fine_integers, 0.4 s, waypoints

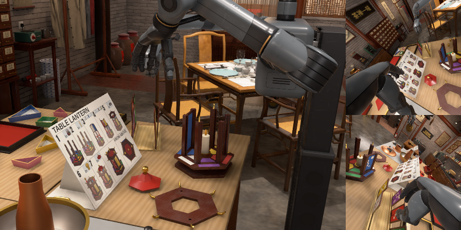R 586 -210 305, -1 0 -100, 19 98 -1, 28, tips 17 25 123, 26 69 124, 6 69 124, -13 40 66. L 388 447 473, -1 1 -100, -76 65 1, 96, tips 17 13 122, 29 -105 124, 6 -107 124, -18 -107 121. Base. Camera 113 1440 712, 21 -92 -33, -97 -23 3
58562,-20984,30510,-2914,-31161,83,2757,1688,2501,12305,2554,6905,12446,560,6911,12447,-1311,4020,6625,38816,44697,47329,13092,-28526,-144,9600,1686,1292,12185,2894,-10486,12388,560,-10685,12447,-1799,-10697,12102,0,0,0

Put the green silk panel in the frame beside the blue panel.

66797,-23415,24956,-14041,-28095,47,2735,1699,2461,12292,2545,6859,12446,560,6916,12443,-1333,4027,6563,38835,44692,47324,13092,-28529,-150,9600,1683,1261,12197,2905,-10594,12350,560,-10611,12506,-1799,-10704,12098,3,0,4
